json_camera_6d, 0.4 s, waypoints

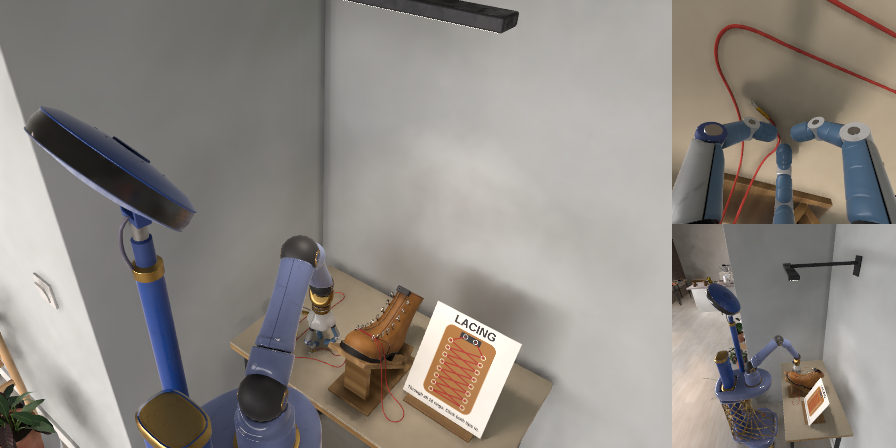R -49 386 1797, -2 82 57, 73 -38 57, 18, tips 0 -17 132, 14 9 133, -14 9 133. Base. Camera 2174, 2 -82 -57
{"arm": {"position": [-0.049, 0.386, 1.797], "rotation": [-0.681, -0.430, 0.593, 0.732, -0.375, 0.568], "gripper": 0.018, "thumb": [0.000, -0.017, 0.132], "index": [0.014, 0.009, 0.133], "middle": [-0.014, 0.009, 0.133]}, "base": [0.000, 0.000, 0.000]}

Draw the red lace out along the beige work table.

{"arm": {"position": [-0.054, 0.383, 1.801], "rotation": [0.016, -0.572, 0.820, 1.000, 0.023, -0.004], "gripper": 0.018, "thumb": [0.000, -0.017, 0.132], "index": [0.015, 0.009, 0.133], "middle": [-0.014, 0.009, 0.133]}, "base": [0.000, 0.000, 0.000]}
